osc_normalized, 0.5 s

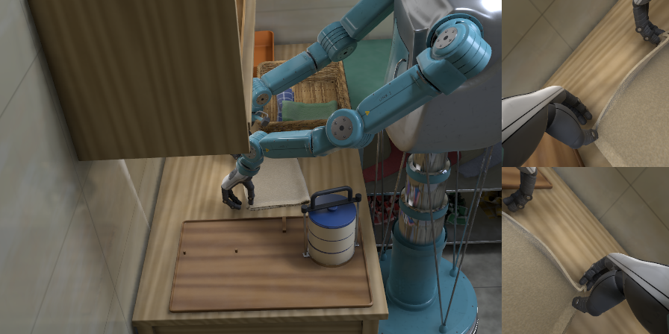R 544 -126 24, -25 -3 -97, 96 10 -25, 25, tips 15 28 124, 21 68 125, 4 67 125. L 543 98 22, -25 3 -97, -96 10 25, 21, tips 15 -29 124, 21 -64 125, 4 -65 125. Base. Camera 410 1417 1221, 6 -78 -63, -100 -2 -7

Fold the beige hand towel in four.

[0.120, 0.008, 0.042, 0.017, -0.185, 0.001, 0.19, 0.000, -0.020, 0.000, -0.001, 0.021, 0.003, -0.001, 0.029, -0.003, 0.123, -0.003, 0.047, -0.018, -0.196, 0.001, 0.34, -0.001, 0.011, -0.001, 0.001, -0.014, -0.004, 0.000, -0.011, 0.000, 0.000, 0.000, 0.000]
